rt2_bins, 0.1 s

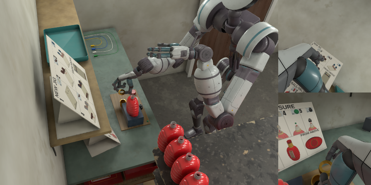R 742 -177 906, 41 35 -84, 66 -75 1, 24, tips 24 28 133, 25 89 135, 9 55 82. L 633 24 1384, 61 -78 -14, -77 -54 -35, 119, tips 21 14 152, 30 -130 154, 6 -130 154. Base. Camera 1239 911 2188, -34 -59 -73, -88 48 3

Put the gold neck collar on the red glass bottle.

0 128 138 143 128 128 131 210 128 128 128 128 128 128 128 128 128 128 128 128 128 128 128 0 128 128 128 128 128 128 128 128 128 128 128 128
